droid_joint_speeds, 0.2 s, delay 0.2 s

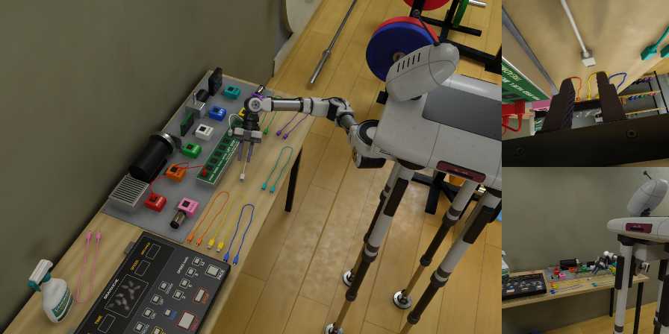R joints 63 73 -83 100 116 -81 112, 710 37 915, -14 70 -70, -98 -20 0, 27. Torso joints 647. Base. Camera 209 1309 2415, 23 -62 -75, -92 -39 4

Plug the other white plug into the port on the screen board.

[-0.07, -0.14, -0.13, 0.04, -0.13, 0.10, 0.01, 0.76, 0.000, 0.000, 0.000, 0.00]
